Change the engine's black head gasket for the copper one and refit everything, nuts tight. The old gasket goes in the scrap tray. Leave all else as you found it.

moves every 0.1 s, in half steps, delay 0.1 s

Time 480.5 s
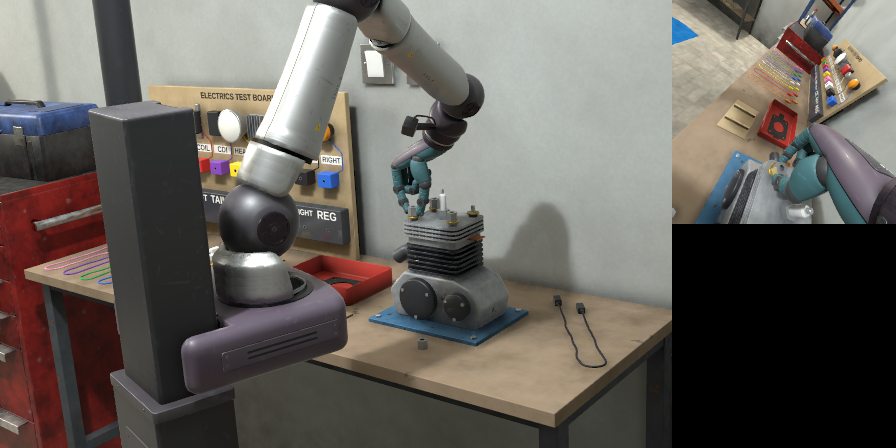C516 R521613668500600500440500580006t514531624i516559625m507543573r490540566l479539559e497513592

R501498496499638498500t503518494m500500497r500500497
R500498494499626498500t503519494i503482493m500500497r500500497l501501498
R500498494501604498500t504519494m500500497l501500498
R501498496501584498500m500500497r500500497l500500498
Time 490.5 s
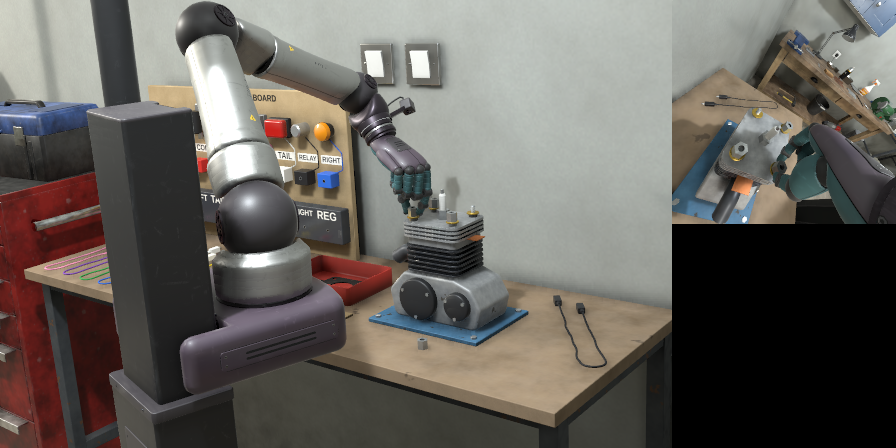C516 R521613667500600500566500424003t515534624i519559625m507545563r490543556l478541551e442526631

R502498499500546500500
hold
hold
hold
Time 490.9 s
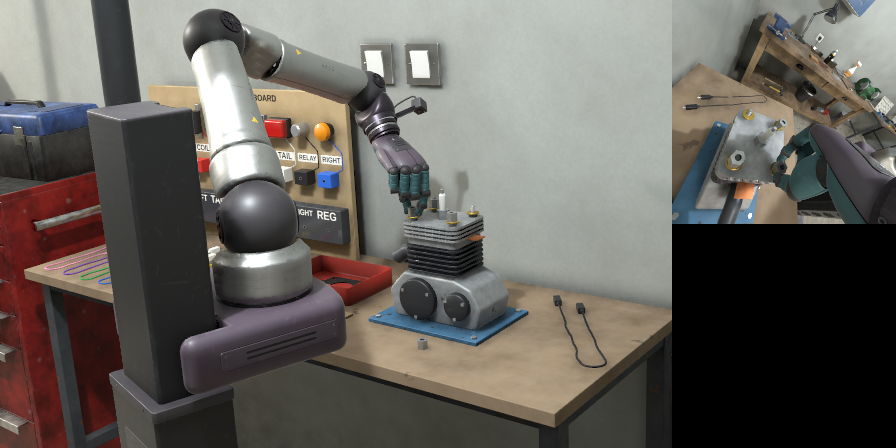C516 R521613667500600499550499413003t514534624i519559625m507545563r490543556l478541551e444530635

hold
R501498498502528499500
R501498498502550499500
R501498498502552499500
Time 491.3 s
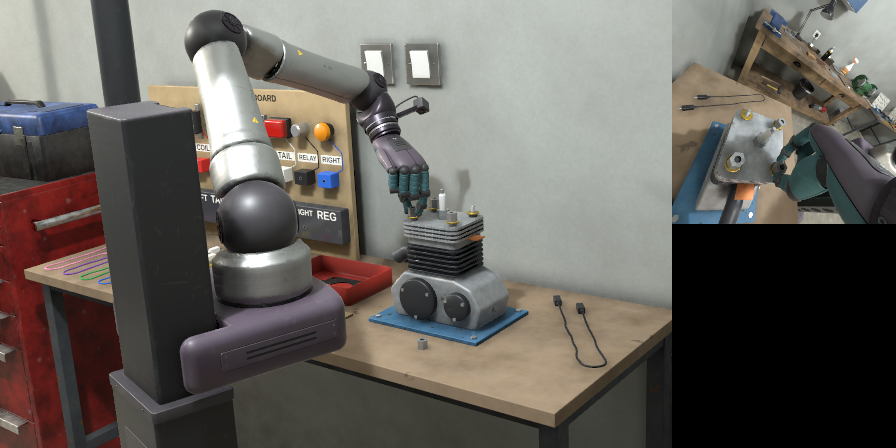C516 R521613667500600499546499411003t514534624i519559625m507545563r490543556l478541551e445530635

hold
Rt515525490
hold
hold
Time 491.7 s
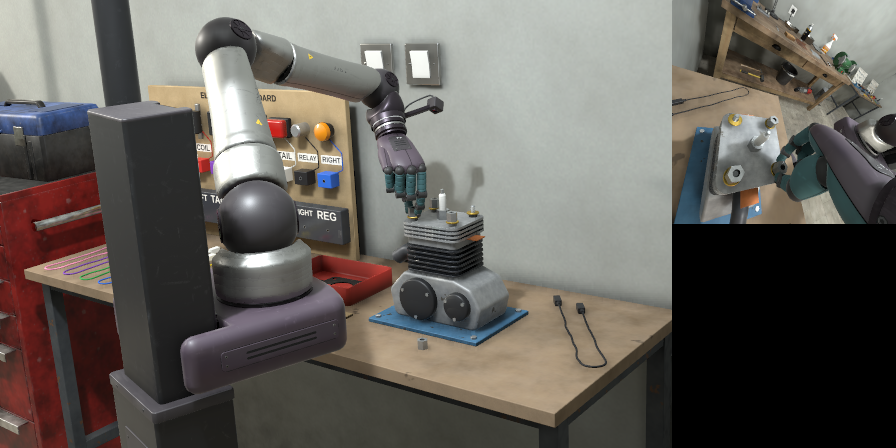C516 R522613668500600500526500404003t512534624i520559625m507545563r490543556l478541551e448533639

Rt512519493i499482493
Rt504506498i499494498
R499496498t500499500i501501500
Rt501497500i501503500
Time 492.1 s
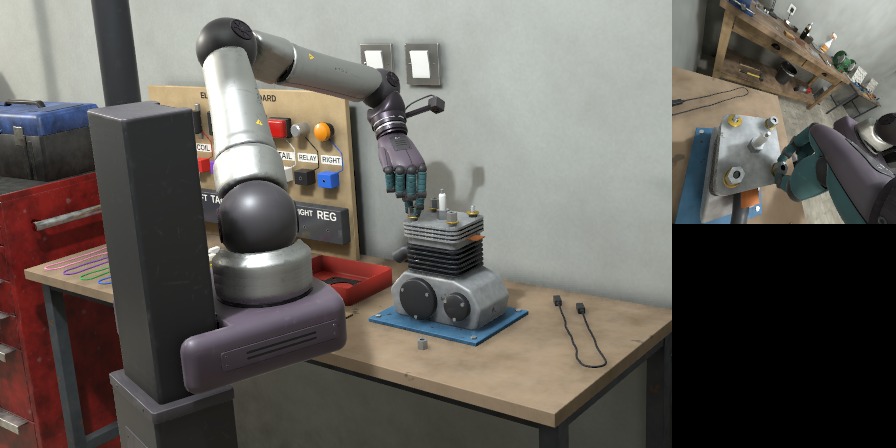C516 R522613668500600500526500403004t511533624i517560625m507545563r490543556l478541551e448533639

Rt502496500i501505500
Rt503491500i499509500m500499505r500498504l500500503
Rt503493500i498509500m500498507r500499504l500499503
Rt502496500i497503500m499499509r500498507l501498506
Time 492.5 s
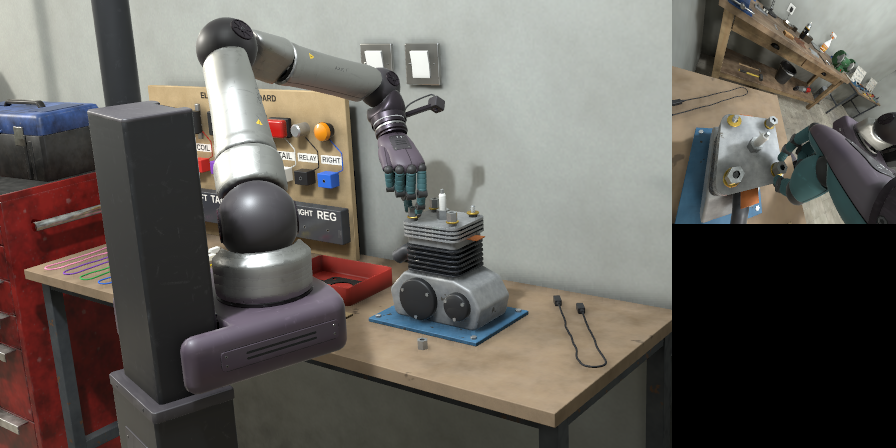C516 R522613668500600500525500403012t512528624i519565625m507544564r490542557l478541552e448533639

R499498496500496500500
R499496496500480500500i498498500m500501504r500500504l500500503
R499492496500456500500t501501501r500500502l500500502
R499486496500422500500r500500502
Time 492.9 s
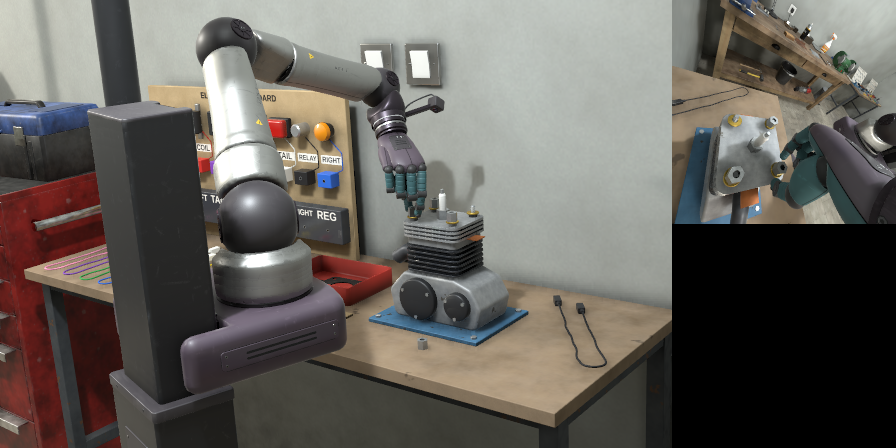C516 R522613668500600500528500404017t514524624i516569625m506543573r490540563l478539558e448533639

R499480496500392500500m500500501
R499478496500372500500r500500501l501500501
R499476496500360500500t500499500i500501501r500500501
R499478498500356500500
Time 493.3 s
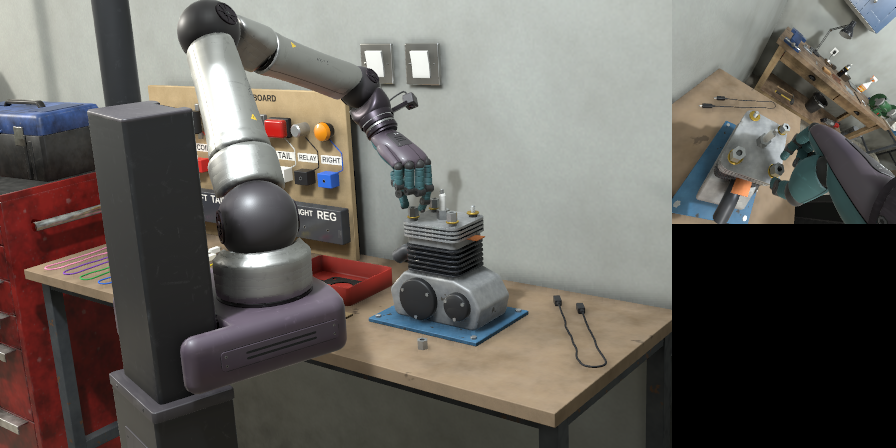C516 R522610667500600500570500429016t515525625i515569625m507544574r490540565l478539559e442524628

R499480498500354500500
R497486497502354499500
R497488497502356499500
R497492495502378499500
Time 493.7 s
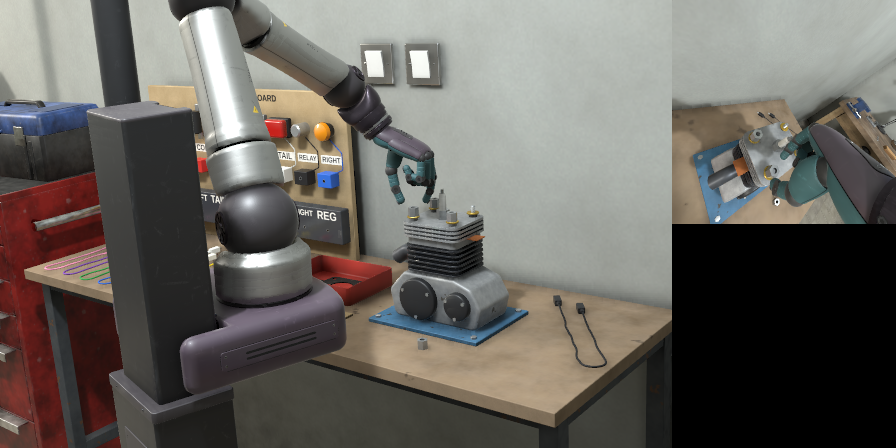C516 R522607667499600499600501500018t515524625i515570626m507544574r490540566l479539560e446510606

R498492494501402498500
R498494494501422498500
R500494494502430499500
R502494491502434499500
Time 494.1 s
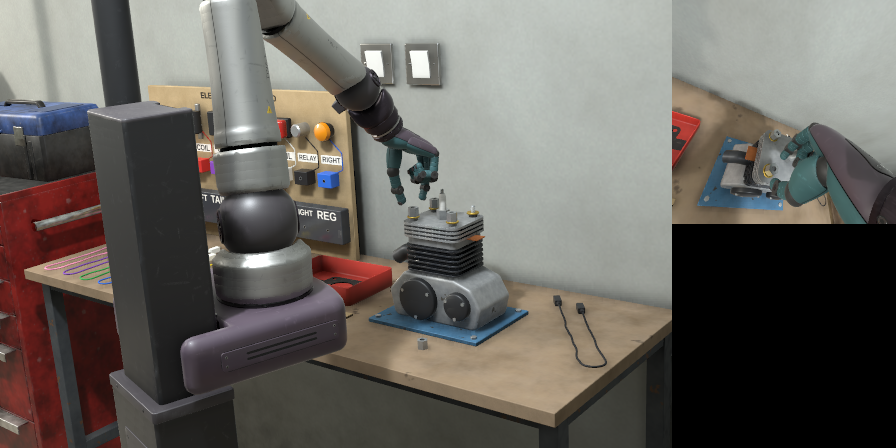C516 R521607667499600499582501557018t515524625i515570626m507544574r490540566l479539560e457504591

R502492485502438499500
R501492481502440499500
R501492479502440499500
R501494479502440499500
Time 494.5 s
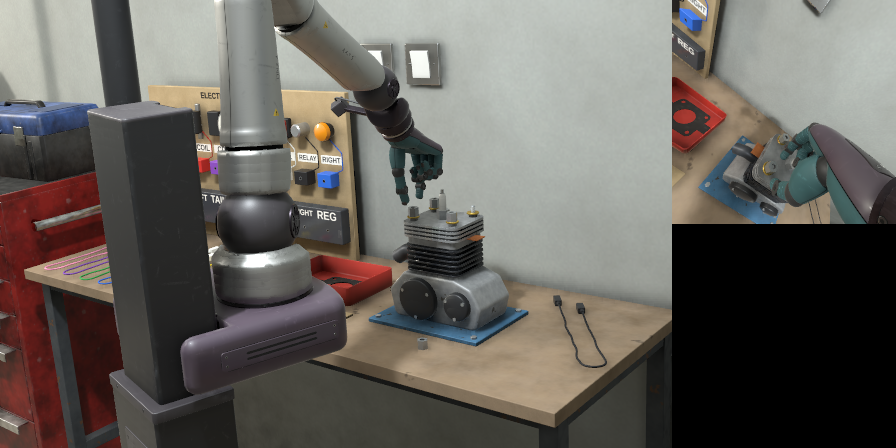C516 R521606665500600499558501582018t515524625i515570626m507544574r490540566l479539560e464503584

R500494463502436499500e523498479
R500496438502428499500
R500496413502420499500
R499502397502410499500
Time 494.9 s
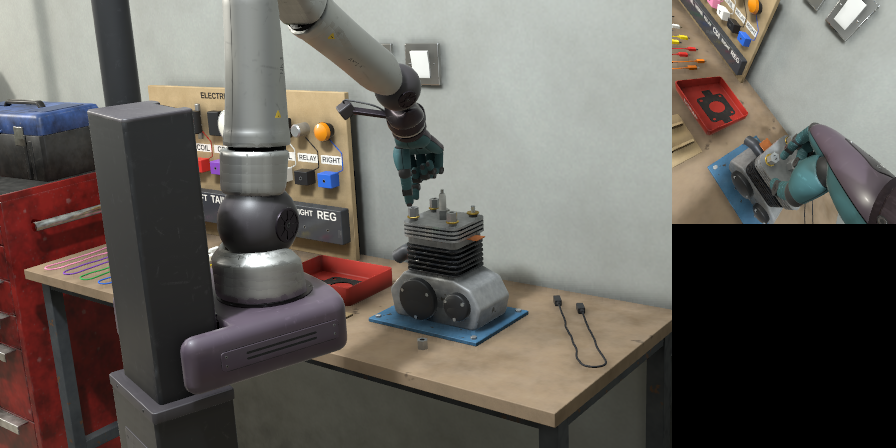C516 R521605660500600499527501596018t515524625i515570626m507544574r490540566l479539560e467503581

R498520385502392501500
R500550382501386502500
R501592394501410502500
R501630419501446502500
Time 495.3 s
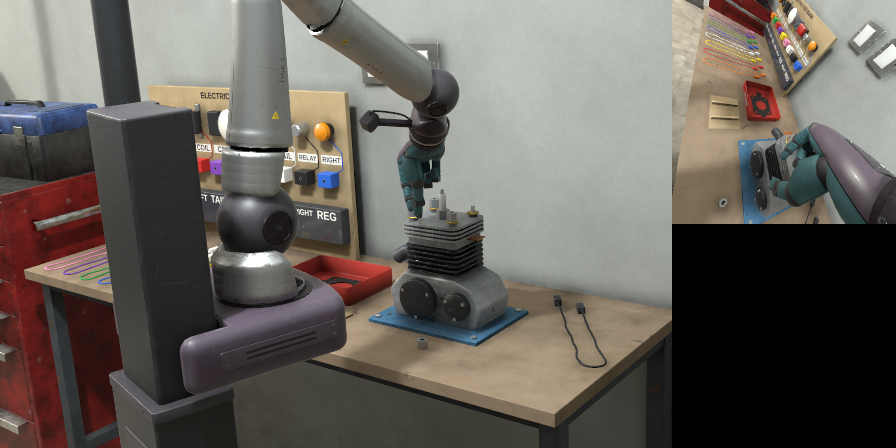C516 R521608644501600500474500597018t515524625i515570626m507544574r490540566l479539560e472503581

R499658449
R499670473500492500500
R499672488e634570562
R498662494e629578557
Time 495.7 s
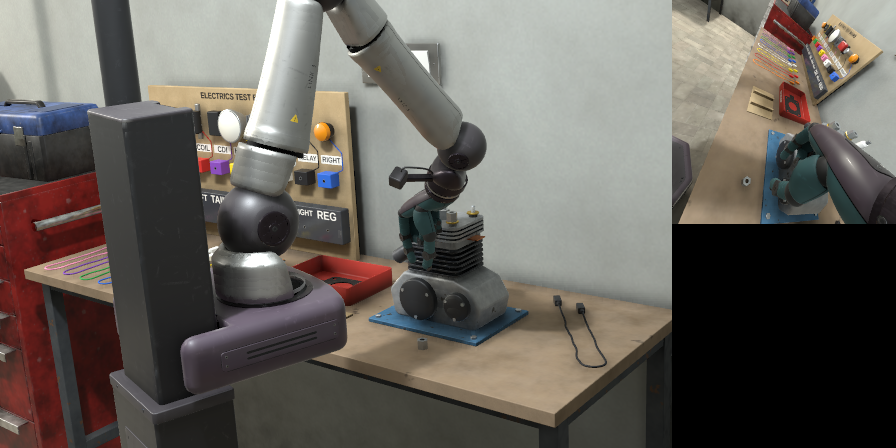C516 R521630634499600500452499588018t515524625i515570626m507544574r490540566l479539560e490509589

R497634495
R497598495
R497554497
hold
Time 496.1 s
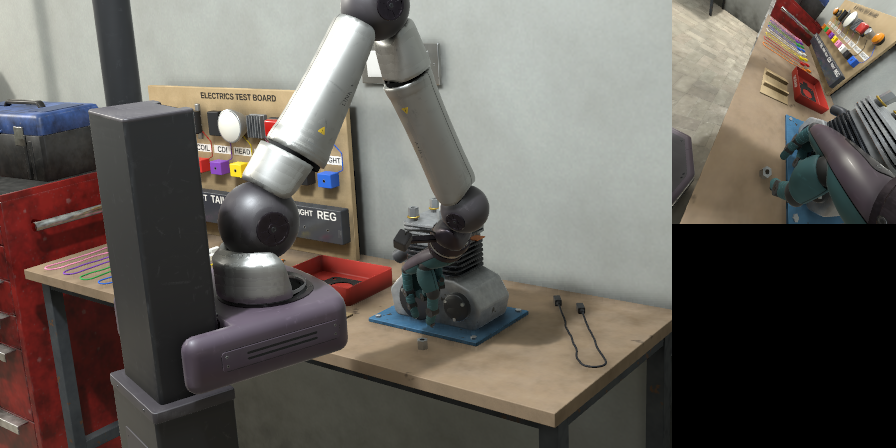C516 R521653634499600500452500588018t515524625i515570626m507544574r490540566l479539560e509520597

R499506498
hold
hold
hold
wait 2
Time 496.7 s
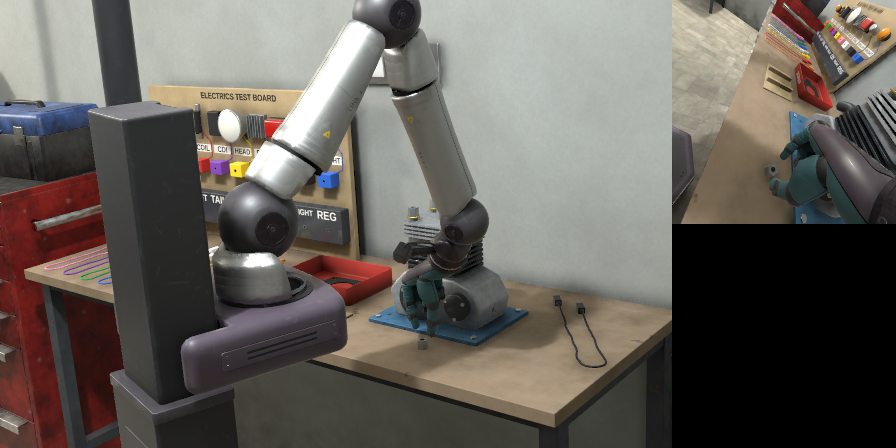C516 R521657633500600500452500588018t515524625i515570626m507544574r490540566l479539560e511522597

R498516501500504500500
R496532501500506500500
R496542501500506500500
R498538501500504500500t500507500i500493500
R499524498
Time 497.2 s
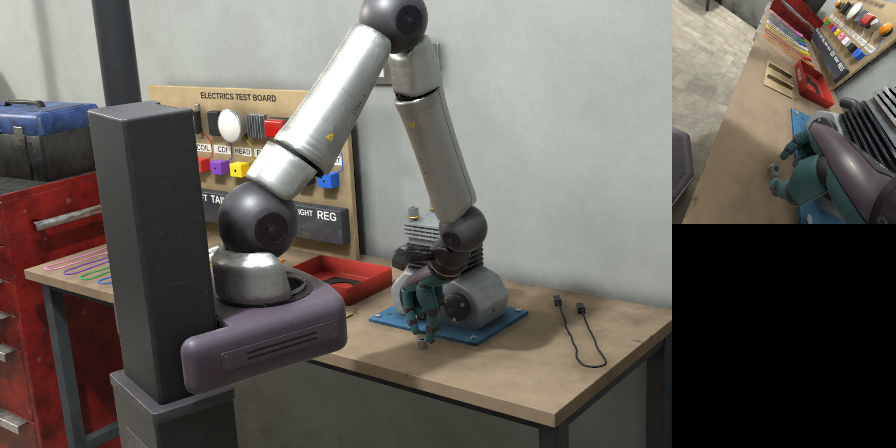C516 R521660634500600500454500589018t515524625i515570626m507544574r490540566l479539560e514525598

Ri500492499
Ri500496499
Rt501505498i501493498m500500499r500500499l500500499
Rt501509497i502490497m500500497r500500497l500500497
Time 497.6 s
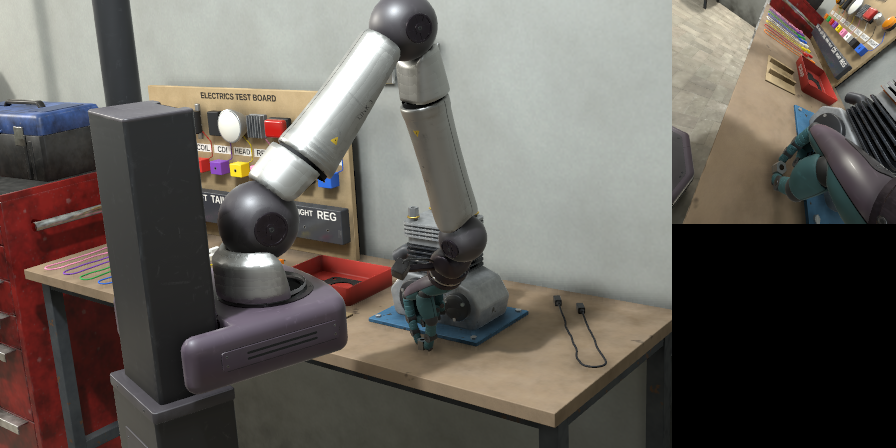C516 R521663634500600500455500589007t515531625i515562625m507544574r490540566l479539560e517527598

Rt501511497i502488497
Rm500500497r500500497
Ri501490497m500500497r500500497l501501498
Rm500500497l501501498
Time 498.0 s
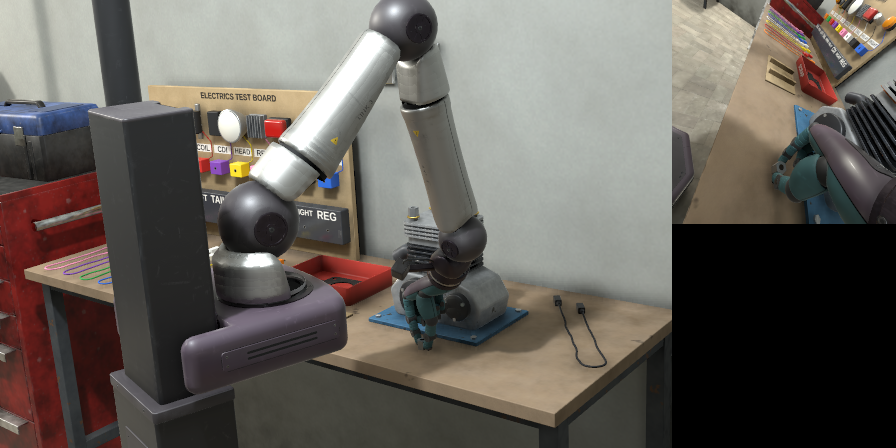C516 R521664634500600500455500589004t515532624i516559625m507544571r490540563l479539557e517527598

Rm500500497r500500497l501501498
Rm500500497l500500498
Rm500500497r500501497l500500498
R499492498
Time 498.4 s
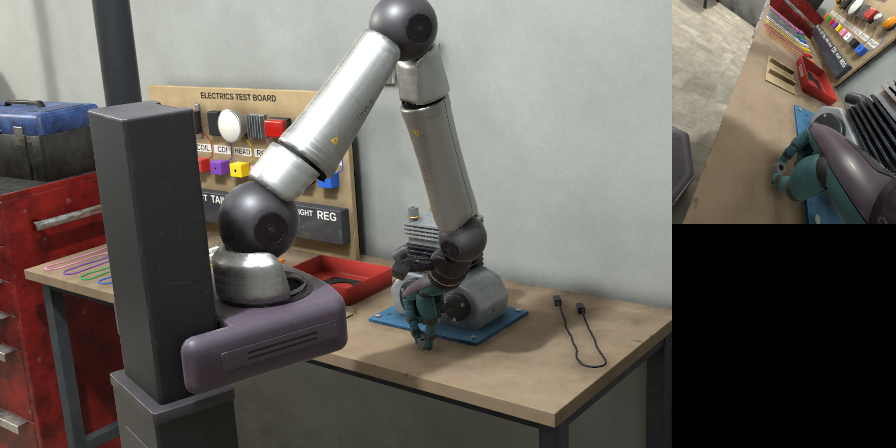C516 R521664634500600500455500589005t515532624i516559625m507544567r490540560l479541554e517527598

R498482499m500500497r500501498l500501498
R498464499
R498446499500498500500
R499418498500496500500m500501499r500501499l500501499
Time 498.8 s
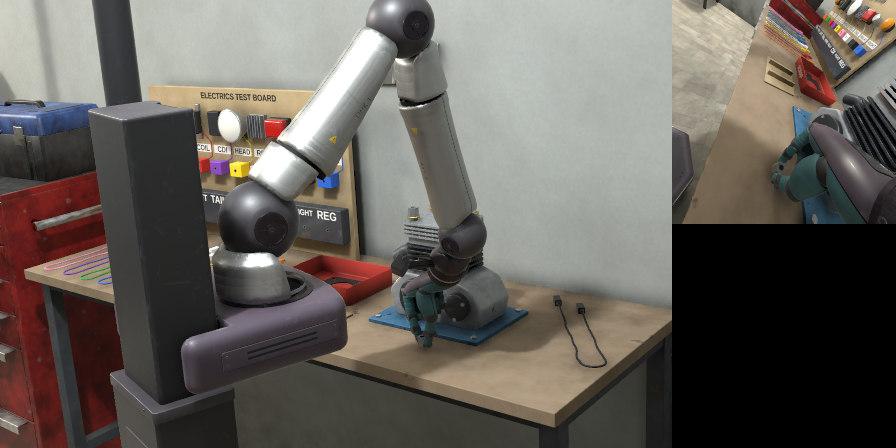C516 R521661634500600500455500589005t515532624i516559625m507544564r490541557l478541552e515526597

R499388498500494500500
R499362498500494500500e385424471
R499346498500492500500
R499338498500492500500
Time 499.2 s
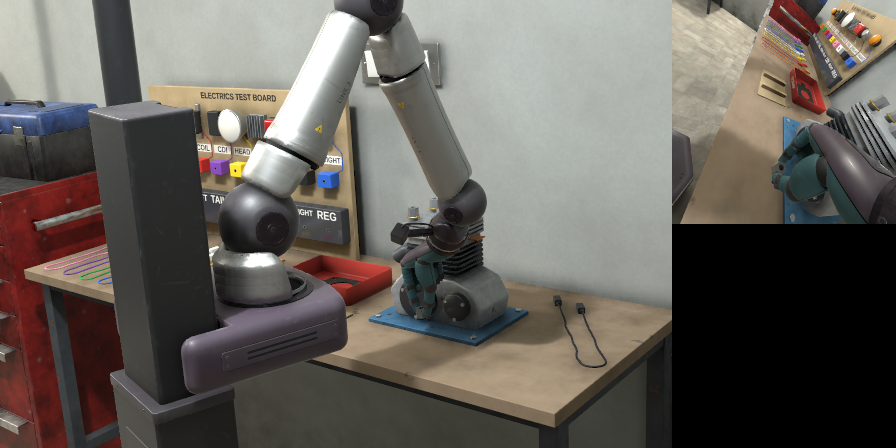C516 R521646634500600500452500588005t515532624i516559625m507545563r490542556l478542551e503516594

R500336500500492500500
R506338507498490501500
R518344520499490502500
R533364537499474502500
